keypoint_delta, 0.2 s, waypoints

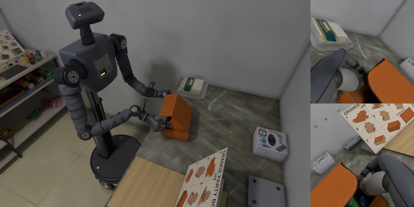R 54 850 755, 90 40 20, 22 -1 -98, 0, tips 18 40 124, 16 54 126, 7 45 63, -10 43 56, -22 41 51. L 108 852 970, 70 40 -60, -65 1 -76, 0, tips 14 -39 125, 18 -55 127, 6 -45 62, -10 -43 56, -22 -41 51. Base. Camera 1875, -2 67 74, 100 3 0

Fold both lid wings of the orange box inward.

R502503500498501500498501500t498508497i501490496m500500500r500500500l500500500 L501499499498502500499502500t499502500i499498500m500500500r500500500l500500500 B500500500
